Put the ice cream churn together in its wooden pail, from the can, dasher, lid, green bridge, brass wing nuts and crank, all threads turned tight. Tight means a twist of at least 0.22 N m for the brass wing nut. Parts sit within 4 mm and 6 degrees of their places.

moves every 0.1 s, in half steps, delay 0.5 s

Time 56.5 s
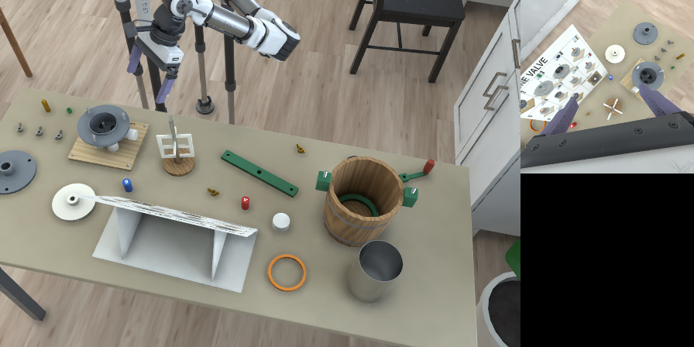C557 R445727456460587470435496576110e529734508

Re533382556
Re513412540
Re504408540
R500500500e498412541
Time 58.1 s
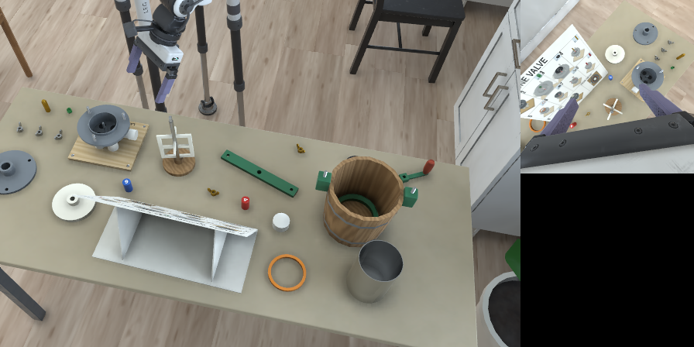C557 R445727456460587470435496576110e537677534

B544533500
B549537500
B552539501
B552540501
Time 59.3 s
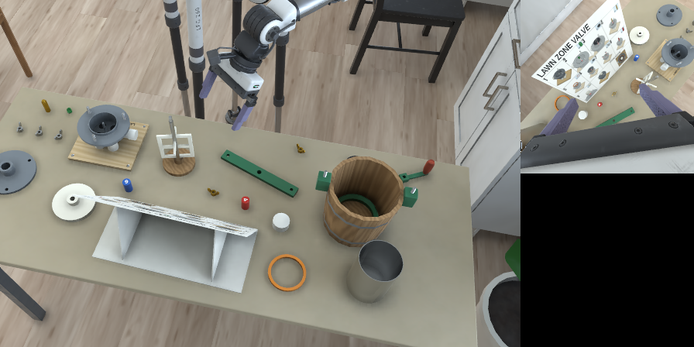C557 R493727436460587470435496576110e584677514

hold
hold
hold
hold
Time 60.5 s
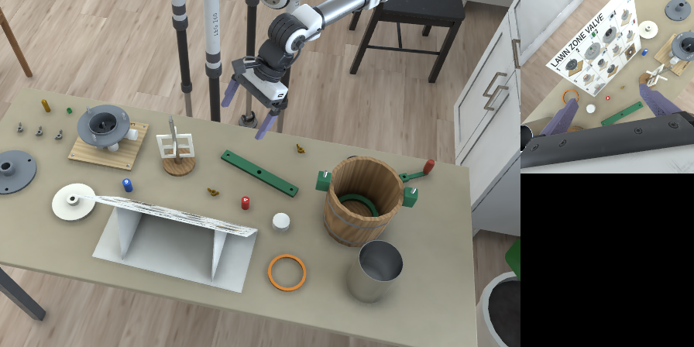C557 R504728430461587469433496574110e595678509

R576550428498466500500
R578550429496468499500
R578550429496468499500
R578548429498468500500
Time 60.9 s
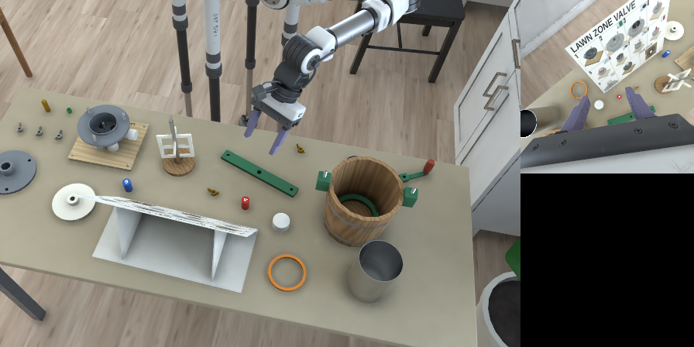C557 R517736418466586462421496561057e600691505

R575550430498466500500
R575550430498466500500
R575550430499468498500
R578548429497468497500
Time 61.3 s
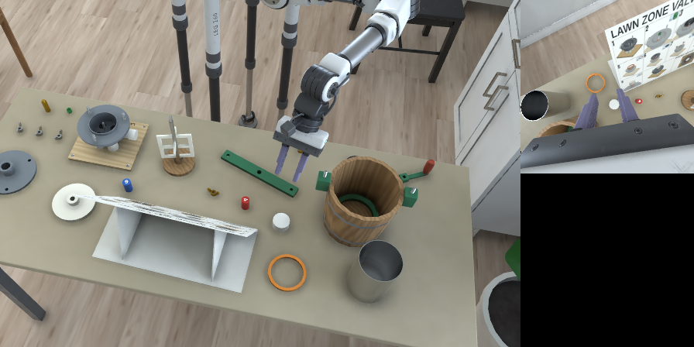C557 R533747403477586454409497541035e600694504

R578548429497466497500
R577550431498466500500
R575548432498468500500
R572546436499470498500
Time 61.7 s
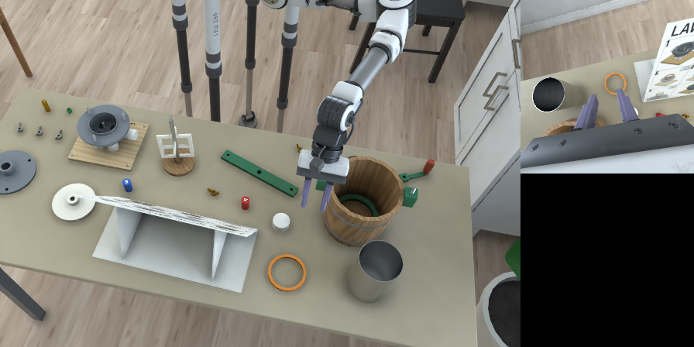C557 R549757389488585449402498518035e599699499

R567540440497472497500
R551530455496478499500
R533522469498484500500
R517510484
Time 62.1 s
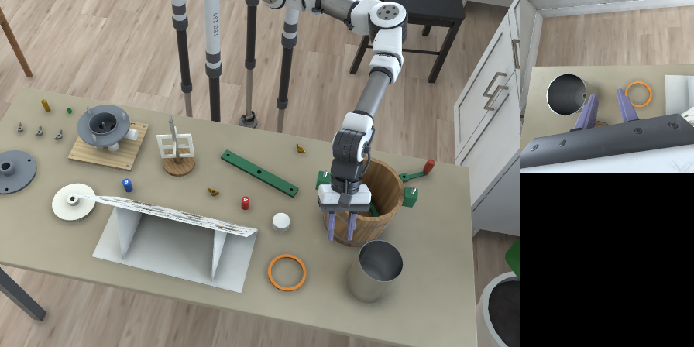C557 R565768374502585447400499495035e594705491

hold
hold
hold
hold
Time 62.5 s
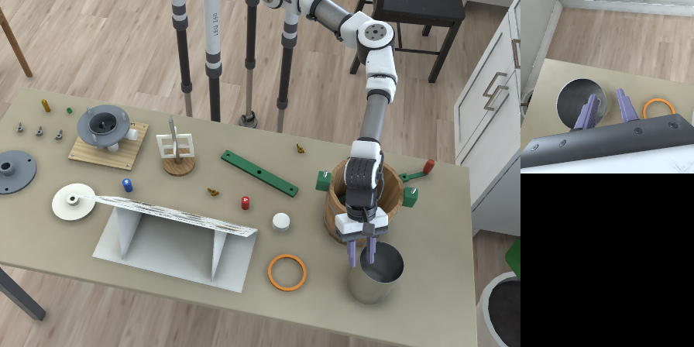C557 R577776363512584447403499477035e587713483

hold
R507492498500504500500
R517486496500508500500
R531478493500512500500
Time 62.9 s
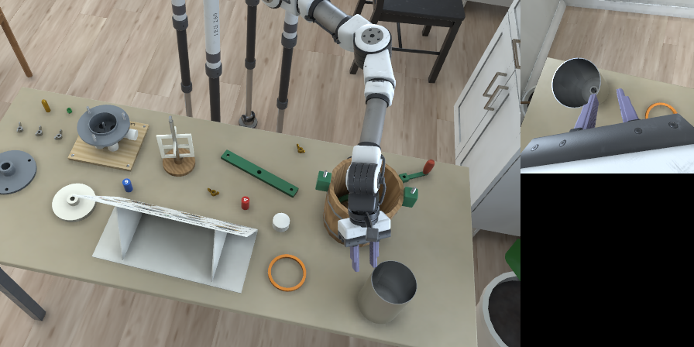C557 R578777362513584447403500475035e585714481

R535474490500514500500
R531476491500514498500
R522484493500512500500
R511492497500506500500
hold
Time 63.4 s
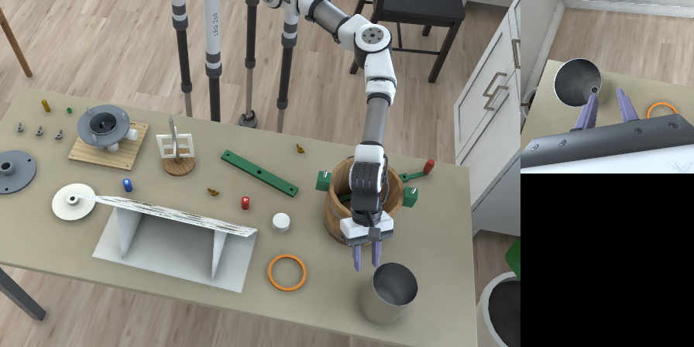C557 R580775361512584447403500478035e585714481

R500500500
hold
B500499500
B500494500
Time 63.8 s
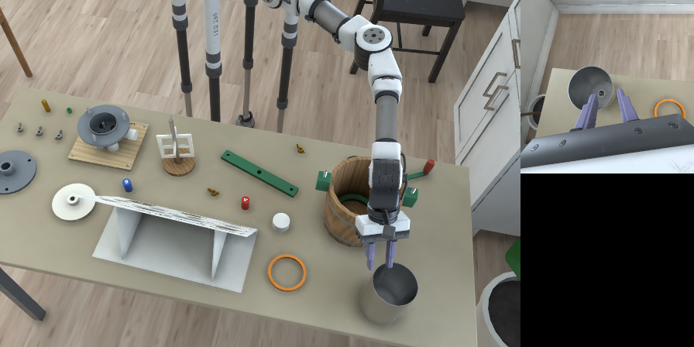C557 R586770360507584446401500487035e585715481

B500485500
B500476500
B500472500
B500475500
B500483500
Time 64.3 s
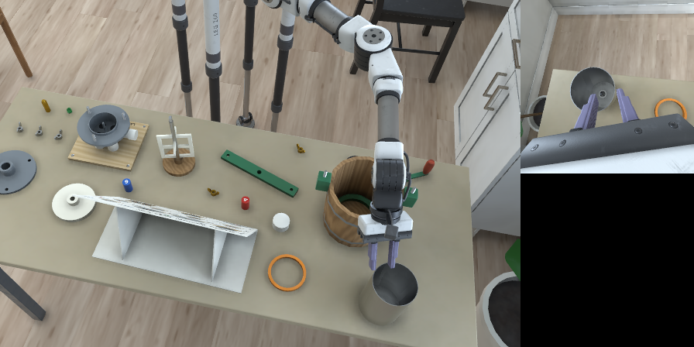C557 R587770359507584446401500488035e585715481

hold
hold
hold
hold
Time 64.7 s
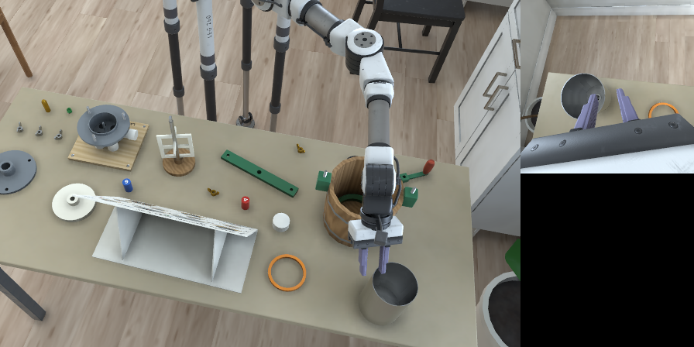C557 R579770355507584446401500488035e578715477

hold
R507506498500504500500
R518514494500508500500
R529522491500512500500
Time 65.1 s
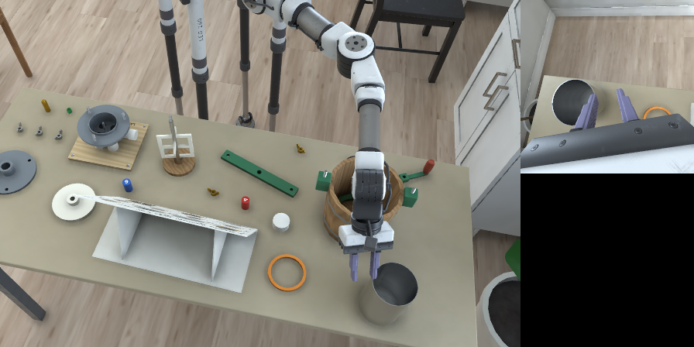C557 R575770353507584446401500488035e574715475

R532526489500516500500
R527524490500514500500
R520518493500510500500
R511510497
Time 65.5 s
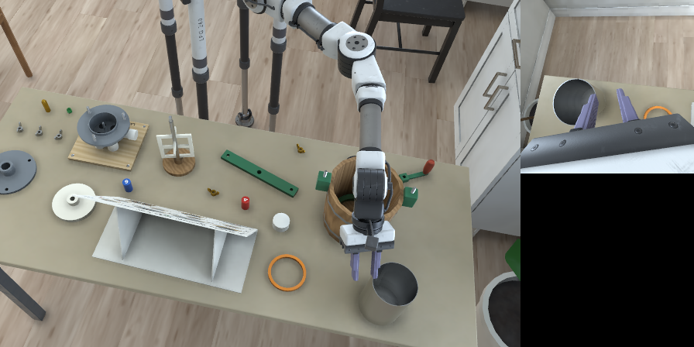C557 R576770353506584446401500489035e574716475

R504502499
hold
hold
R500514500
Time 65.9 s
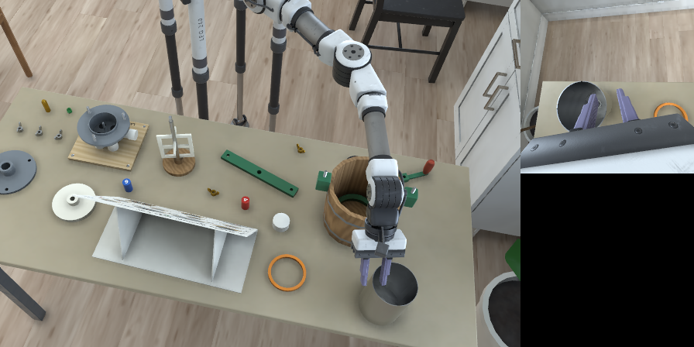C557 R582775351501584446400500498035e572721473

R502528500498502500500
R502546500
R502552500
R498548500
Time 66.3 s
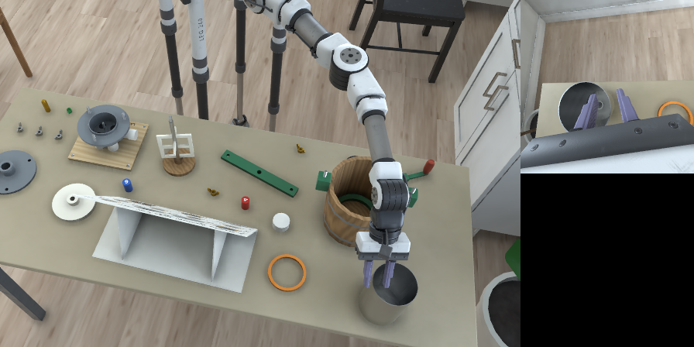C557 R584776351500584446400500500035e570723472

R500536500
R502518500
hold
hold
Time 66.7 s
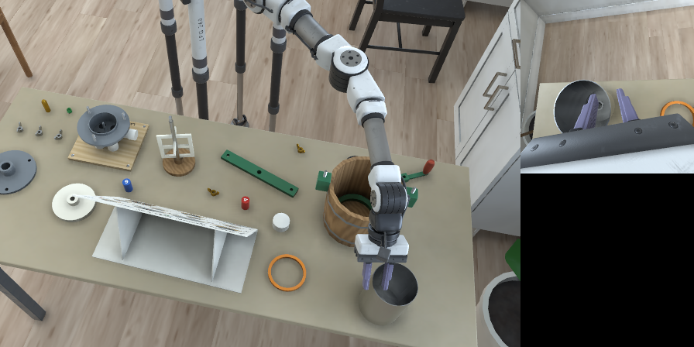C557 R584782351500584445400500501035e571725472

R500500500500500500466
hold
hold
hold
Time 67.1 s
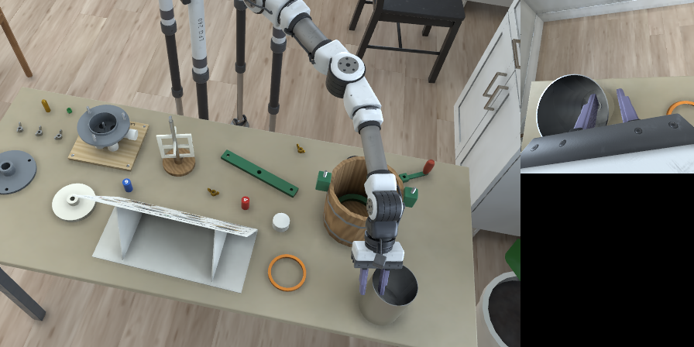C557 R584789351499584445400500501035e570729472

hold
hold
hold
hold
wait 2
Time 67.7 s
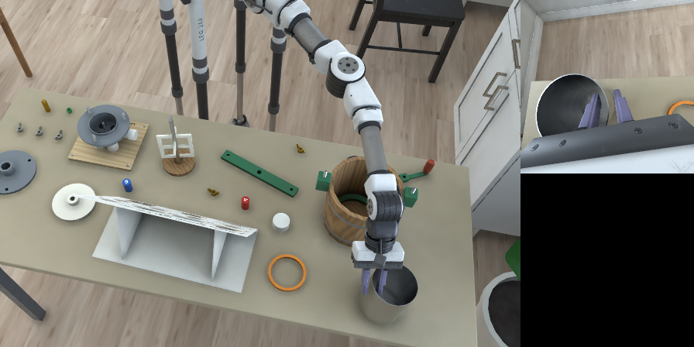C557 R584789351499584445400500501018e570730472

R498484500
R498462500
R502430500
R501406502500496498500
R504392501500484498500
R502392500499470498500
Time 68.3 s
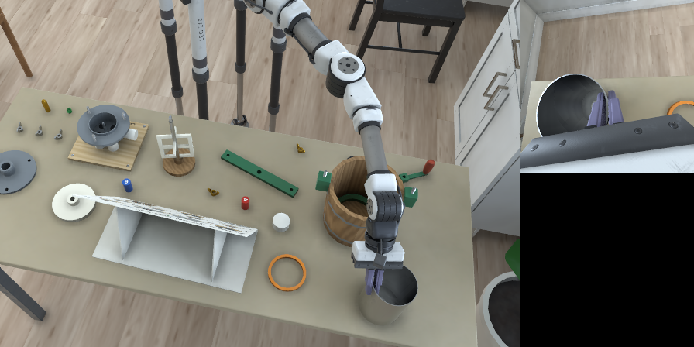C557 R584789351499584445400500501007e570730472

R504394501499464498500
R505396503498462500500
R505396512498462500500
R502400525499460498500
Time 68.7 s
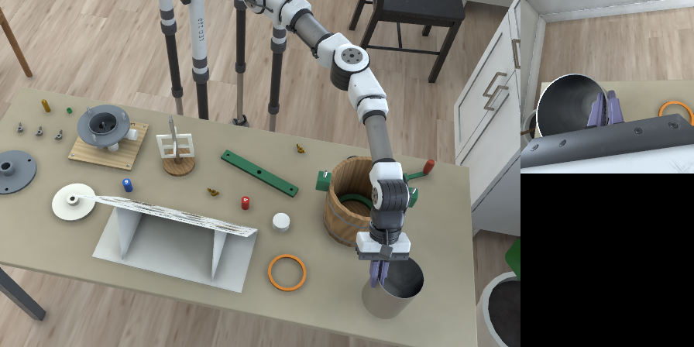C557 R584775351500584446400500499007e571723472

R501410546500460498500
R500426566500462500500
R499448586500462500500
R499470601500460498500e549454566
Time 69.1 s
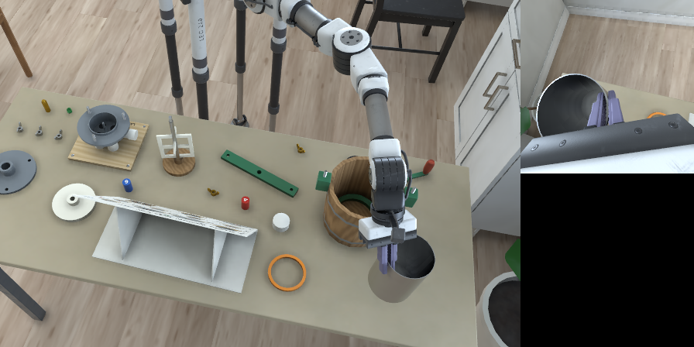C557 R585753351515584447404500472007e570710473

R498488607500460498500e555486561
R496496606500462500500e556508555
R496500606502462500500e549514551
R496500606502462500500e542512548
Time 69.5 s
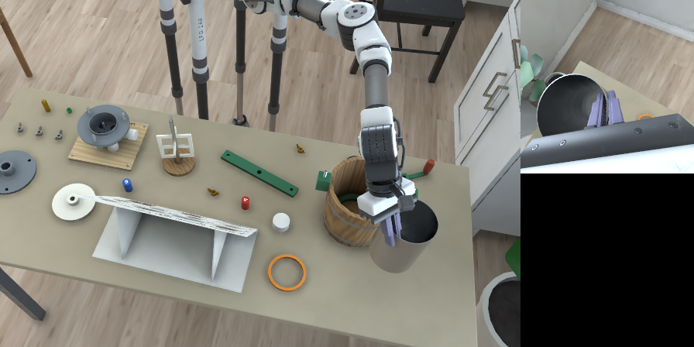C557 R585736362529584453416500446007e572695478

R496502598500464500500
R497508584500468500500
R497522553502482500500
R498530524502494500500
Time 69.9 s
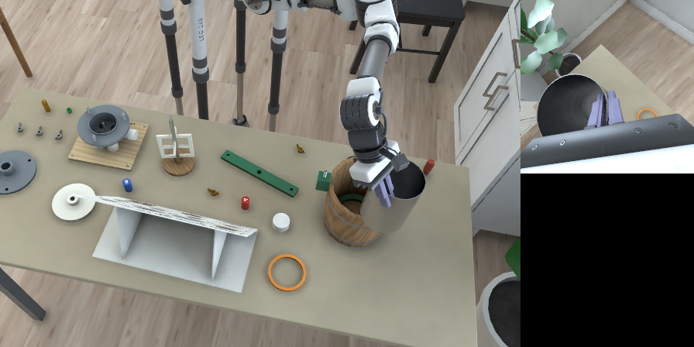C557 R584733384542583463434500425007e583690491

R499524506
hold
R498500500502500499500
hold
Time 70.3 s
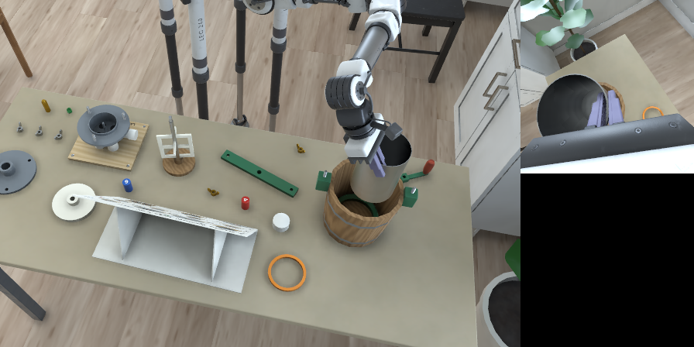C557 R584734403549583474454499411007e590690501

hold
R500512502
R500530502
R500552500502500500500
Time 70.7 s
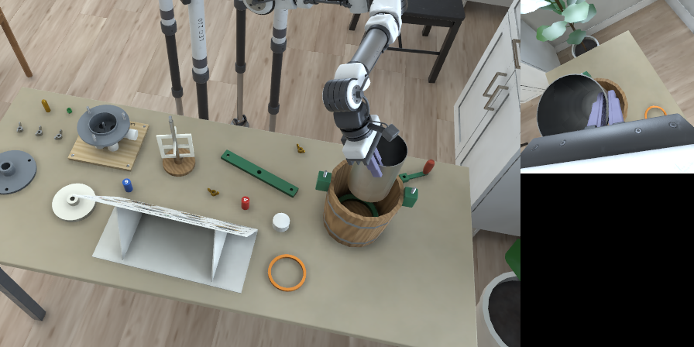C557 R584738404549583475455500411007e591692502

R500566500
R500578502
R500582502
R500586502
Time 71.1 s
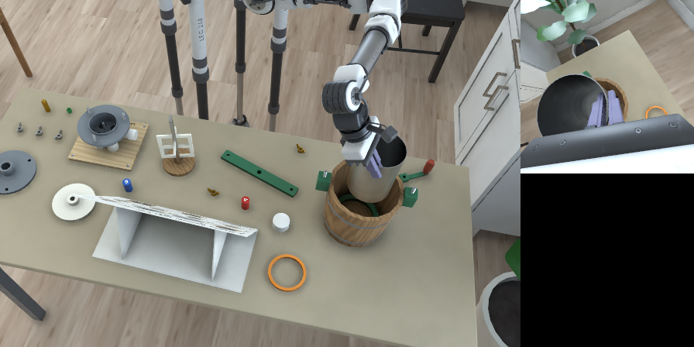C557 R584740404550583475455500411007e591692501

R500586500
R500584502
R500574502
R500556502
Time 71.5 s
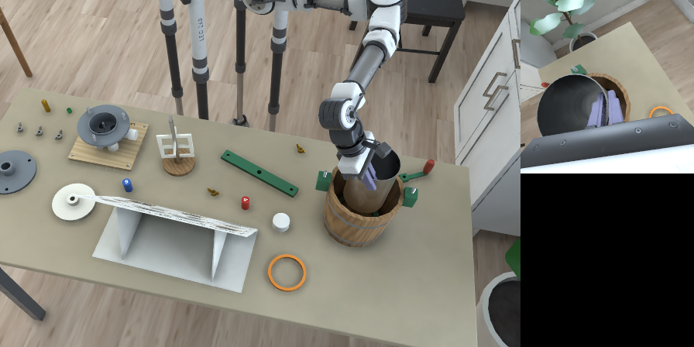C557 R584755404549583476455500410007e593698501

R500538500
R500530502
R500524500
R498522500
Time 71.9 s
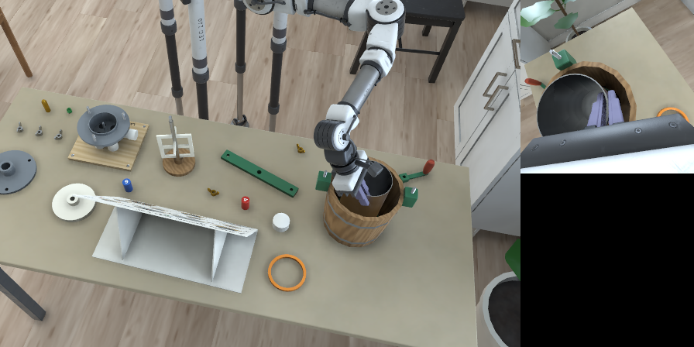C557 R584773404549583476455500411007e594707499

R498520500
R500512502
hold
hold
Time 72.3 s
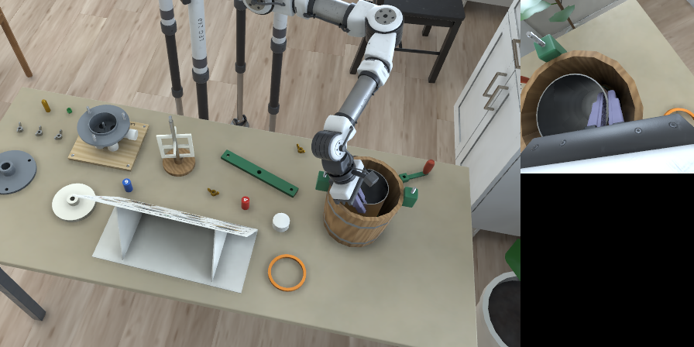C557 R584782404549584476455500411007e594712498

hold
R500502500500502500510
hold
R500500500500500500500
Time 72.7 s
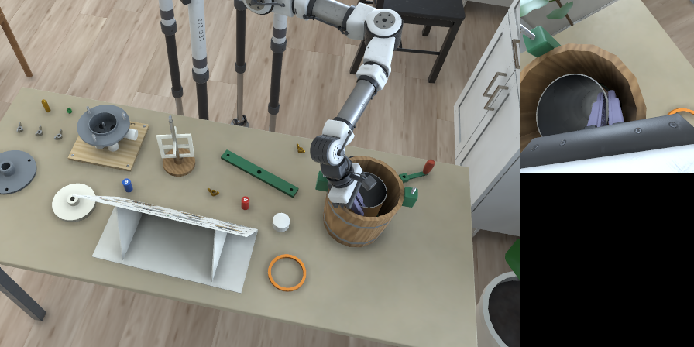C557 R584786404549584476455500411007e594715497

hold
R500500500
hold
hold
R500484498
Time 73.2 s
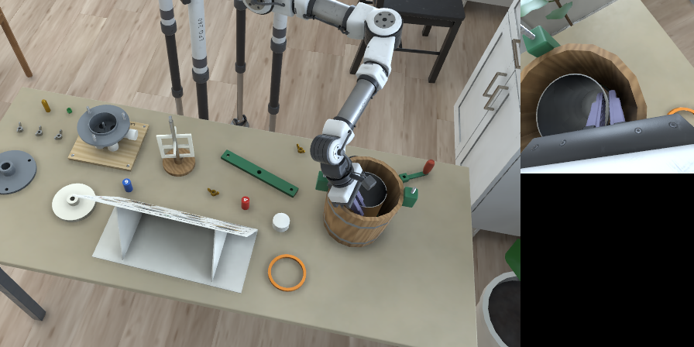C557 R584786404549584476455501411016e594715497

R500464500
R498440501
R490426506500502500528
R469424515500506500500
R443434529500512498500
R424444539499516498500
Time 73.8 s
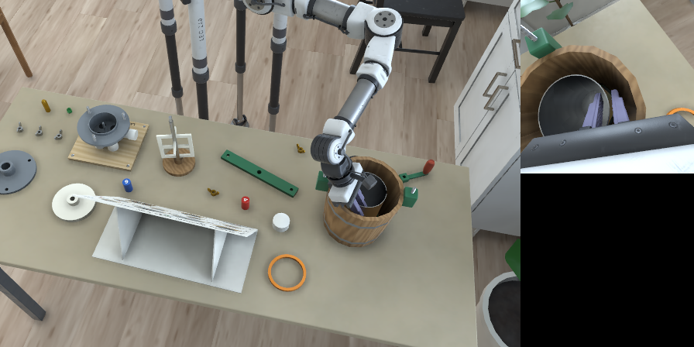C557 R584784404549584476455501411017e594714497

R415450545499520498500
R410454547499522498500
R408456547499522498500
R406460546499522498500
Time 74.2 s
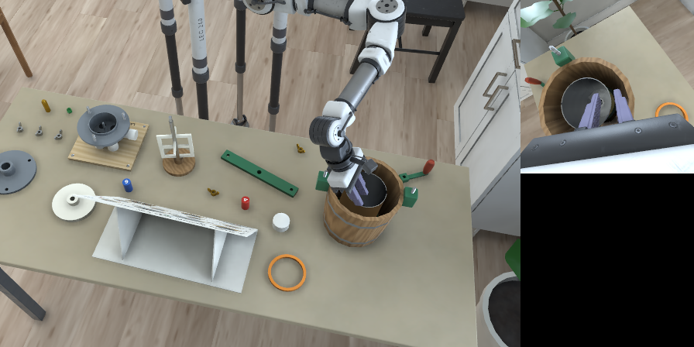C557 R579769406548584474452500412032e594707499

R403466548500522498500
R403472550500522498500
R403480550499522498500
R401486549499522498500
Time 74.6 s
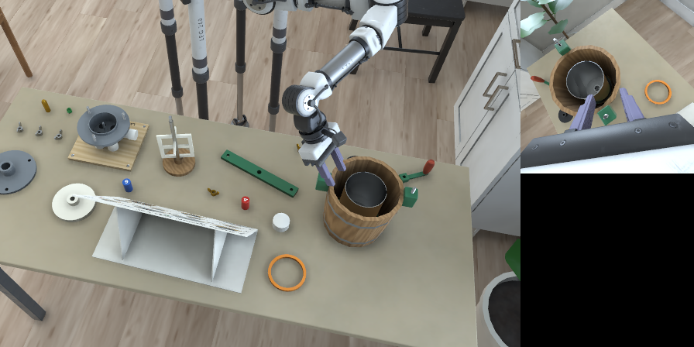C557 R562759416546582466440500420045e594699503

R399492551499522498500
R398496553499522498500
R400498551499522498500
R400500551498522500500
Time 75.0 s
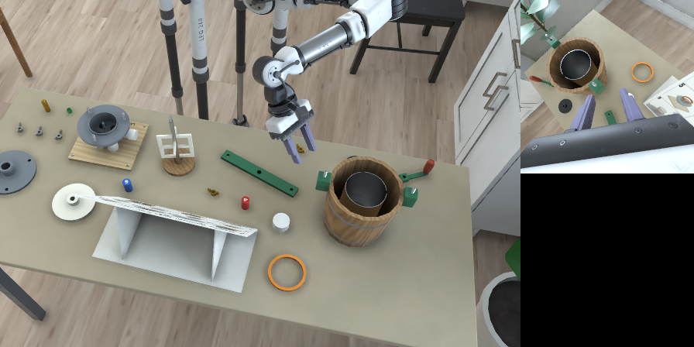C557 R542752426541581458428501431045e592693502

R400502551498522500500
R399502551498522500500
R399500551498522500500
R398500553499522498500
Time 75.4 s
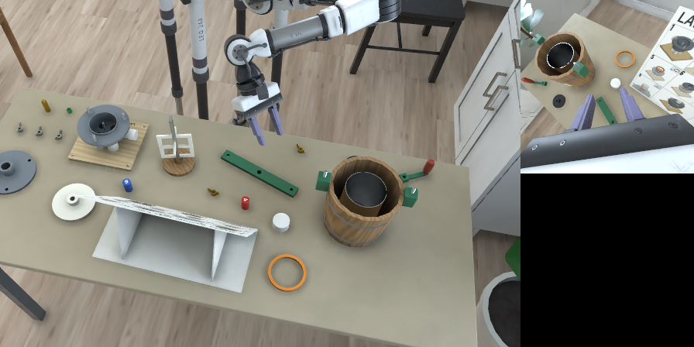C557 R521750437536579450418502443045e586689495

R398500553498524500500
R398500553498524500500
R400502553498522500500
R400508553498522500500
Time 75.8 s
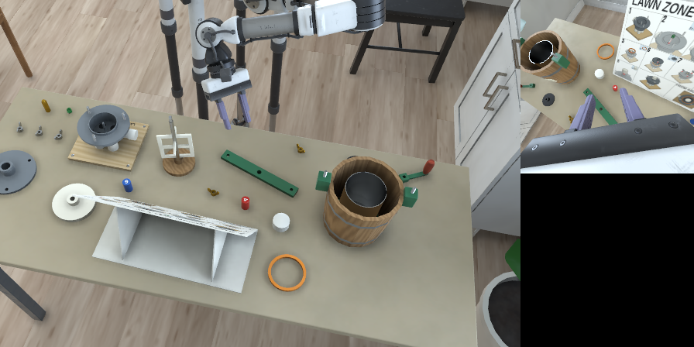C557 R500750448528578444410501457045e574686484

R402518552498522500500
R415534543498520500500
R432550534498518500500
R458552520498516500500
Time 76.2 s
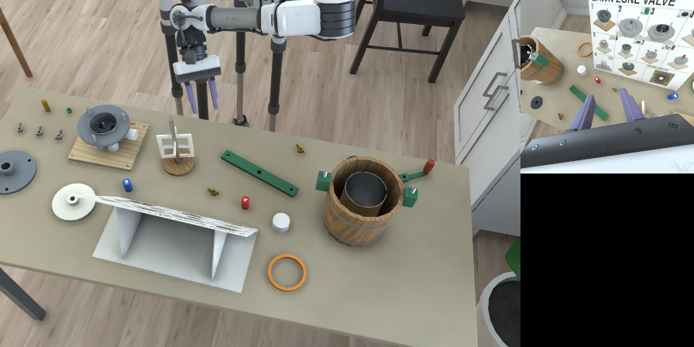C557 R479750459519576438404502473045e555683473

R481542510498512500500
R495524503
hold
hold
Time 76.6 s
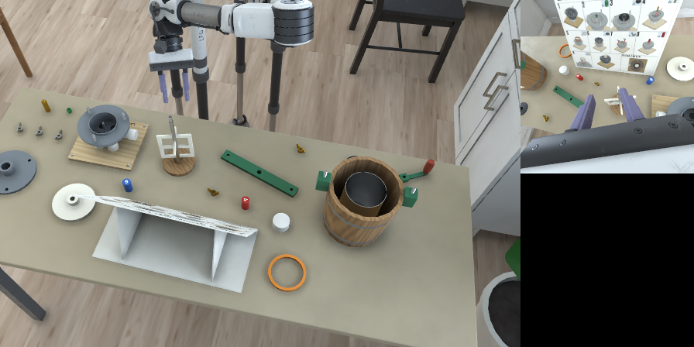C557 R460755469510575435401502487045e531683465

hold
R502510492
R502520484
R504532474
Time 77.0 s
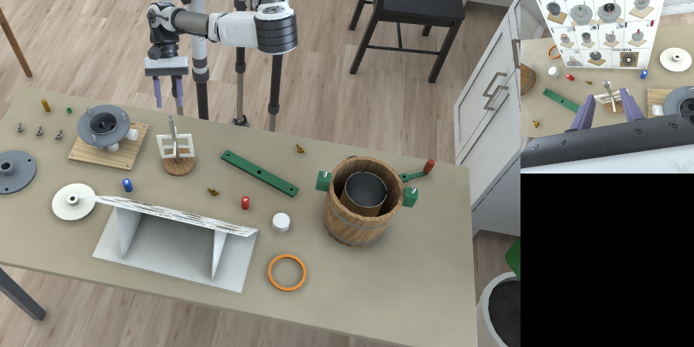C557 R456762471506574433400503494045e522686463

R503540470
R504544468
R503540470
R502534476
R502526482
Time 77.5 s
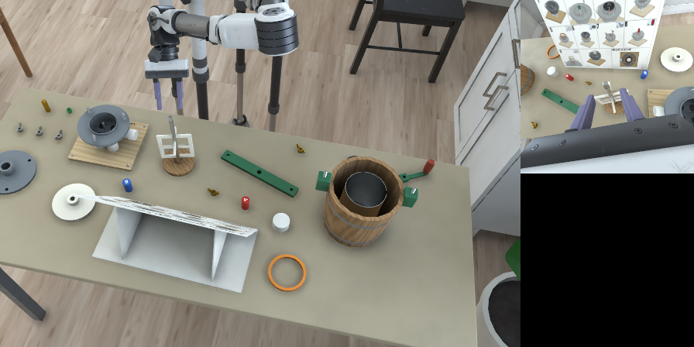C557 R456764469506574433400503494045e523687462

R500514490
hold
hold
R500500502500500502460
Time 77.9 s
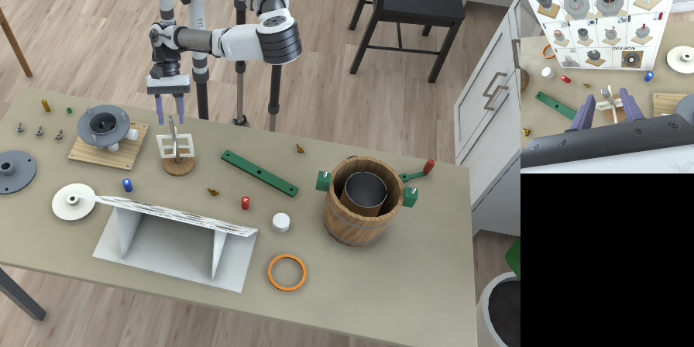C557 R456773463506574433400503494045e525692461

R500500500500500502460
R502500500500500500460
hold
R500500500500500500460
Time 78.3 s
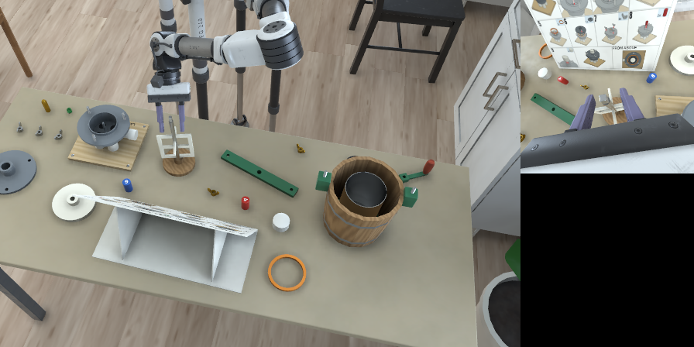C557 R457776460506574433400503494045e525694460

R498500500500500500472
hold
hold
hold
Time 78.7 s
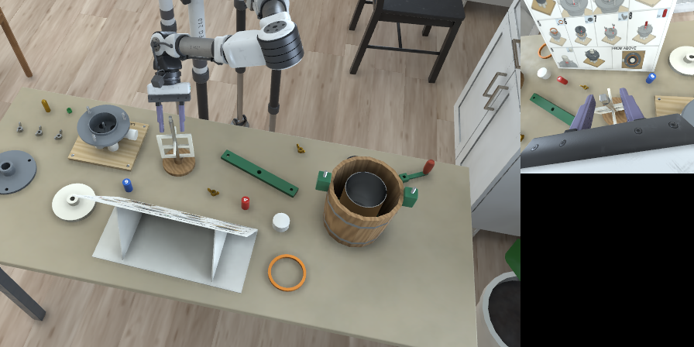C557 R457776460506574433400502494042e525694460

hold
R500484500
R500464500
R503446497e527480509
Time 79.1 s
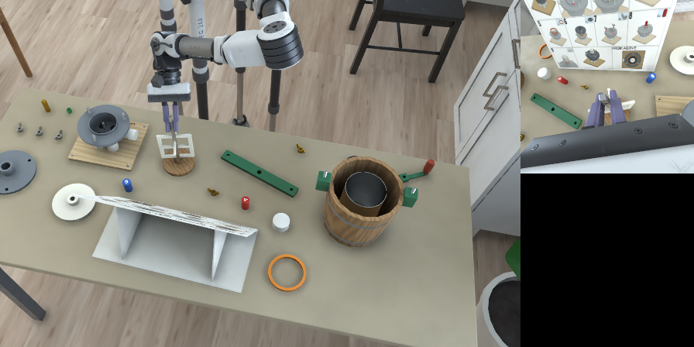C557 R457776460506574433400502494011e525694460

R510436492e546498505
R533432477500502500500e576494517
R553430462500504500500e603482532
R567426455498504500500e621498537
R571424454498506500500e623510545
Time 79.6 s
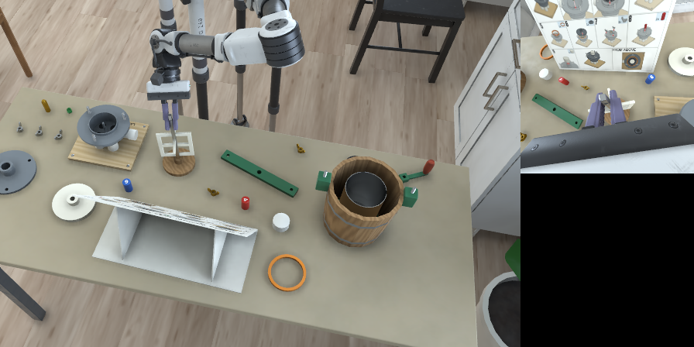C557 R457773460506574433400502494011e526692461

R572426450498506500500
R570424450498506500500
R570424452500504502500
R572424452500504502500
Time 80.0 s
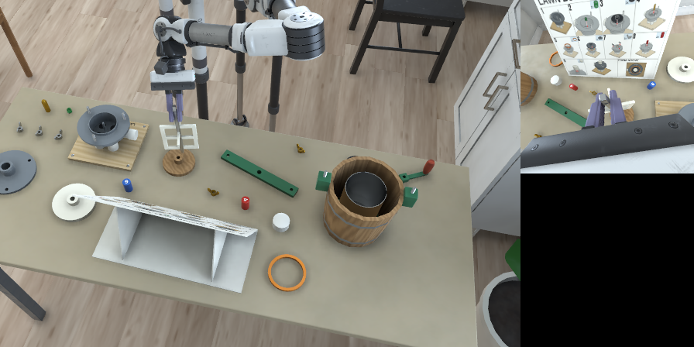C557 R463759456505575434400502495011e541690464

R579430450498506500500
R584438451498506500500
R590448453498506500500
R594458454500506500500
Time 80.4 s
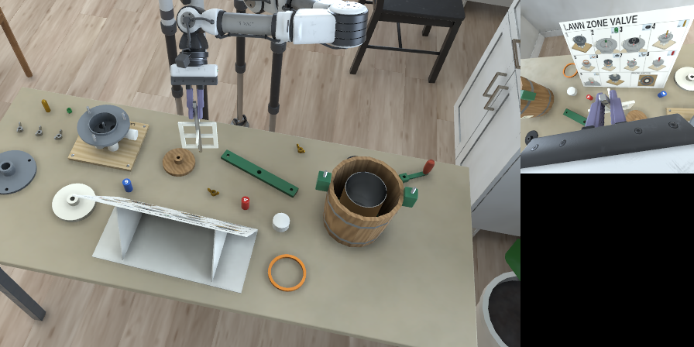C557 R477743446502574433400502500011e566690476

R600472455500506500500
R604482456498506500500e552534571
R607492459498504500500e546530571
R607496461500504500500
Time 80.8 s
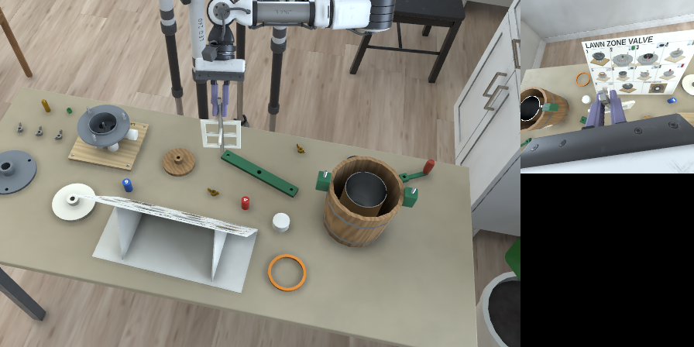C557 R493729436499574433400501504011e583692491

R606500463500506500500
R608502463500506500500
R608502463498506500500
R608500463498506500500
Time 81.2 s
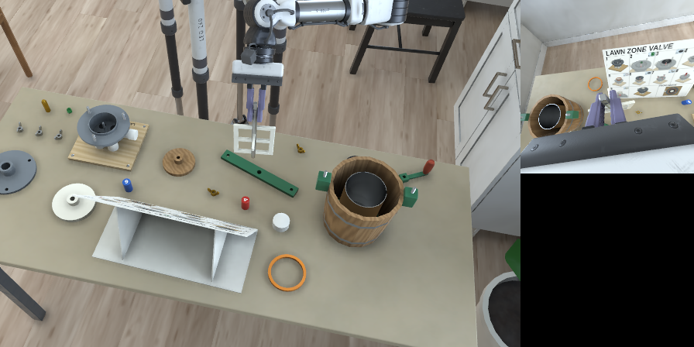C557 R514722426495574433400501508011e596699505

R609502468500506500500
R612506474500504500500
R613512487500504500500
R610516497498506500500
